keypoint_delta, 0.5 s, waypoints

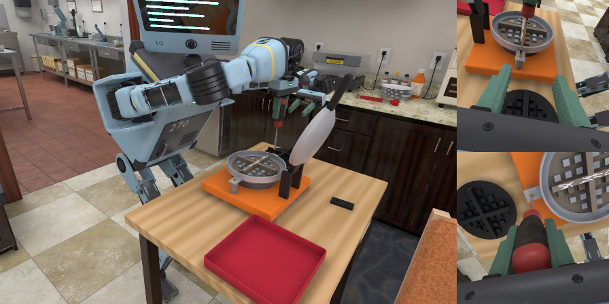R 188 279 919, -2 100 1, -68 -1 -73, 29. L 289 307 1062, -62 39 -68, -73 1 68, 50. Base. Camera 520, 2 42 91, 100 -5 0

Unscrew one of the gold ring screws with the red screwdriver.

R497499499491500461520501547 L500500500 B500500500
